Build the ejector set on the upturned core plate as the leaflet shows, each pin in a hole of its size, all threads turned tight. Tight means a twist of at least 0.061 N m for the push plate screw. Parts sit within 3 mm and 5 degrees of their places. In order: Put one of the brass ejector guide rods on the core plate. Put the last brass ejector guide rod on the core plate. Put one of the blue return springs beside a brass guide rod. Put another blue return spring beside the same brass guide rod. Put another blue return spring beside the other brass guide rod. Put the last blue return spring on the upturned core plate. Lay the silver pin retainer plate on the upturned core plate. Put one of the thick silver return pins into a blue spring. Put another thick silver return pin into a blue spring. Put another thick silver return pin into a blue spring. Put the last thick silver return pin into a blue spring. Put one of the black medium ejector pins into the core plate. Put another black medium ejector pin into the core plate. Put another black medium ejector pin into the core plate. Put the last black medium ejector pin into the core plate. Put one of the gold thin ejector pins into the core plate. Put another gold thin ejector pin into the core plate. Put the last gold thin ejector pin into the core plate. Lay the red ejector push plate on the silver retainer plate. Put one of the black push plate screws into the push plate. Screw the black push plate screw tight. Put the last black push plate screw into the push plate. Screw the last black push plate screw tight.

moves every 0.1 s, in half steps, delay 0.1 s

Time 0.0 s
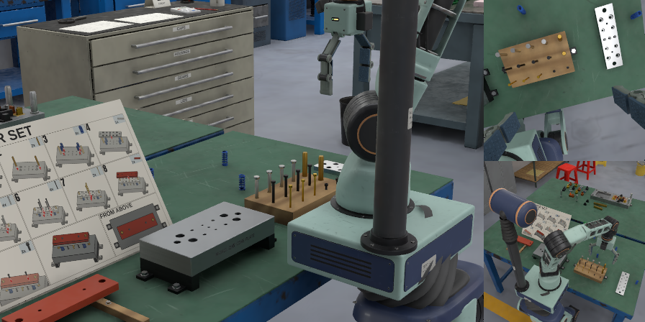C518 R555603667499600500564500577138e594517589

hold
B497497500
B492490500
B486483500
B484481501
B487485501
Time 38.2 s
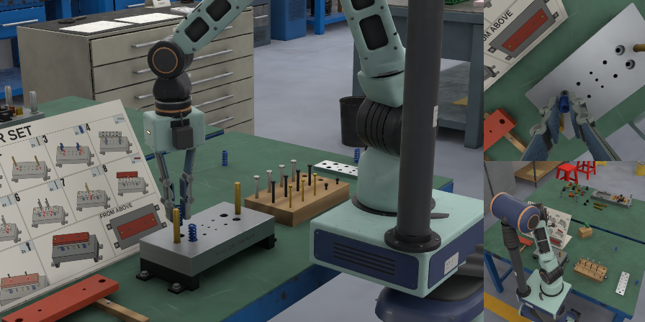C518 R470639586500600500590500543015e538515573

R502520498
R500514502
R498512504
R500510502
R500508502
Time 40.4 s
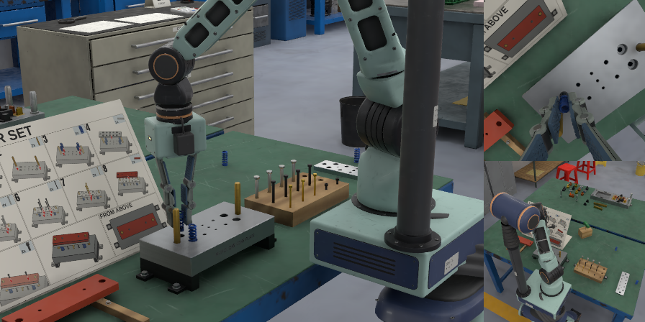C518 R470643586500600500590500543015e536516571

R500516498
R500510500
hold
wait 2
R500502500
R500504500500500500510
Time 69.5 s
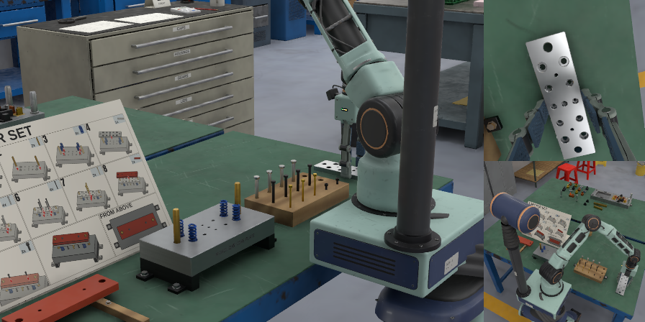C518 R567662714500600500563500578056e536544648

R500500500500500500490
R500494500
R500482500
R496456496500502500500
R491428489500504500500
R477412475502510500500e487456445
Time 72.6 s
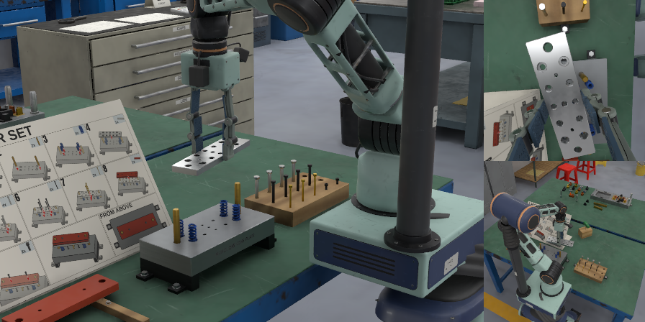C518 R482617611500600501584500446056e524541533

R464516460500516500500
R477530475500510502500
R489534487500506502500
R498530498
R500516502
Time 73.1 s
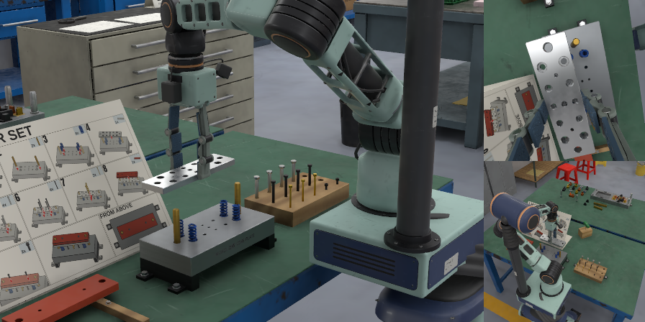C518 R475625602500600500577500436056e522546529

hold
hold
R502494500
hold
R504494496
R511494491
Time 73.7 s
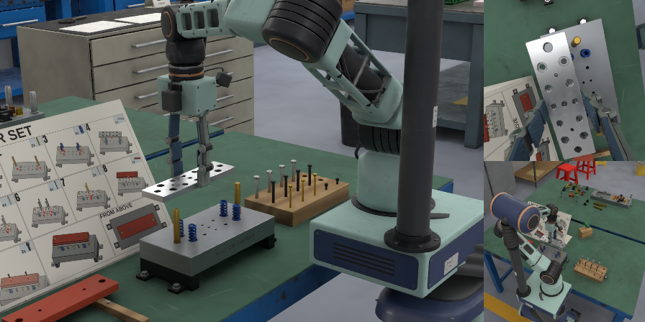C518 R475627602500600500577500436056e522546528

R521496483
R531496476e527506475
R533498474
R529500475
R521504485
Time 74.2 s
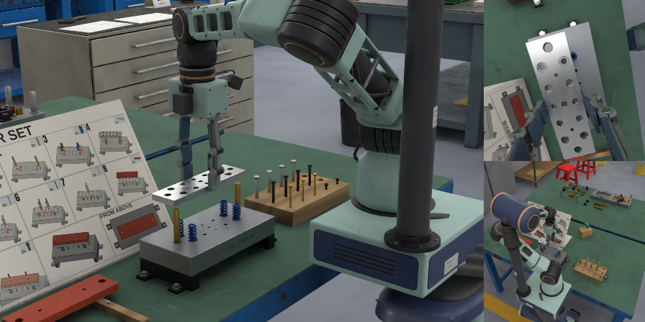C518 R482628597499600500577501436056e529548522

R510508495
R502508498
R500506500
R500502500
hold
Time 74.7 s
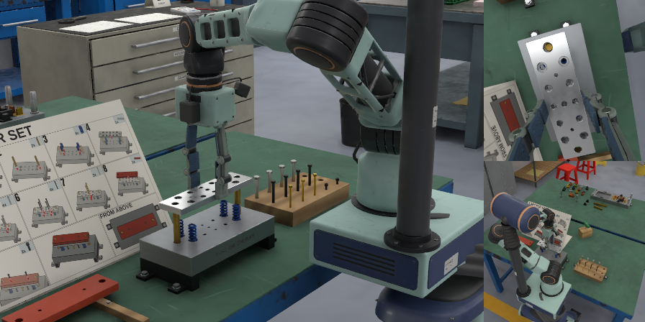C518 R483631595500600500577500436056e529548522

hold
R502504500
R502516500
R500524500
R500524500
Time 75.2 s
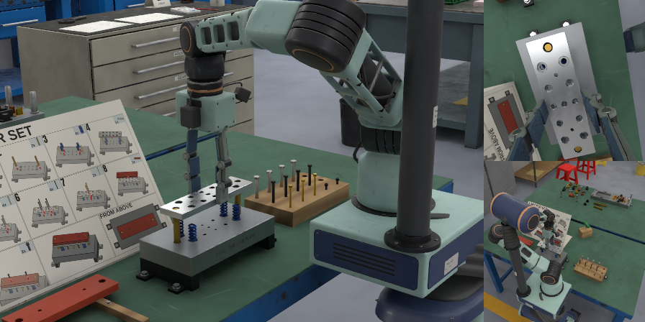C518 R484634595500600500577500436056e528549522

R500518500
R502508500
R502500500
hold
hold
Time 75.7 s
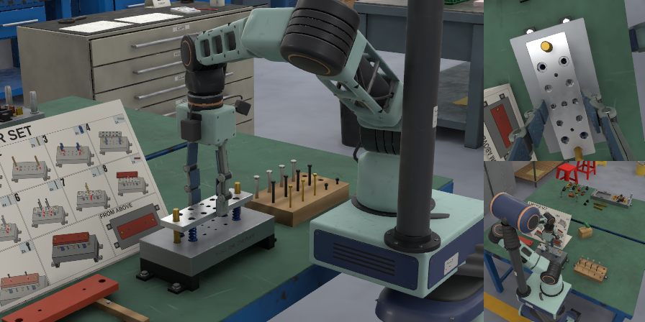C518 R484639595500600500577500436056e527550522

R500500500500500500512
hold
hold
hold
R500494500
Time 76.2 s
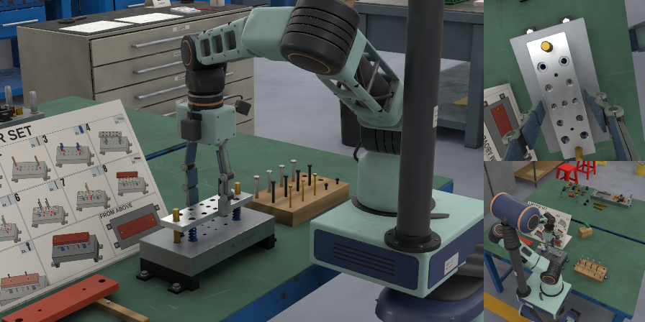C518 R483639595500600500577500436068e527550522

R500482500
R505462510500496500500
R513442527500488500500
R521446549500478498500
R530472576500470498500e481458553
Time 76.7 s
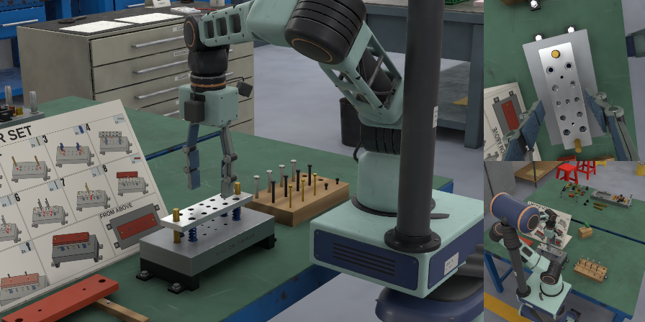C518 R486628601500600500583500444068e529543526

R535496590500464500460e472456569
R537506594500462500460
R537510594500462498460
R537510594502462498465
R537510596502462500500
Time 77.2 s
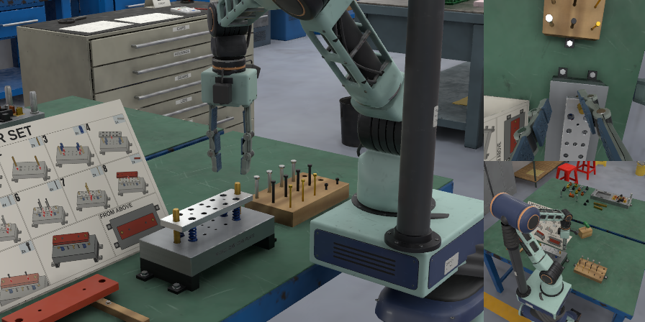C518 R496629627500600499597500476032e522531549

R539510594502462500500
R537516594502464500500
R535522590502464500500e485486591
R528536574502470498500
R519552549502480498500
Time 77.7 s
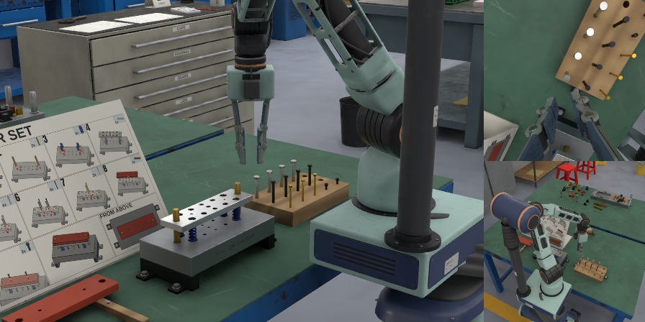C518 R505635651500600499600500508024e519525574

R509554524502490500500
R504544508
R502528500
hold
R500502500500500500500
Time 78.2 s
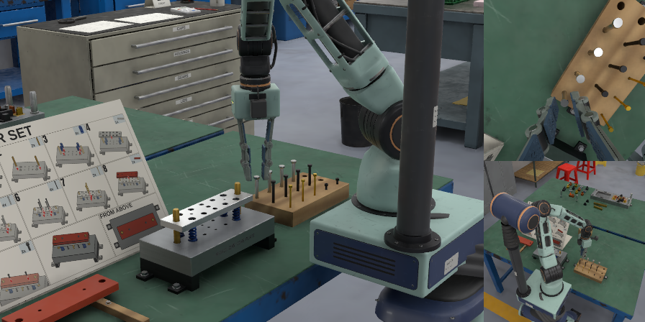C518 R507644654500600500599500513024e515527581

hold
hold
R500500500500500500476
hold
hold
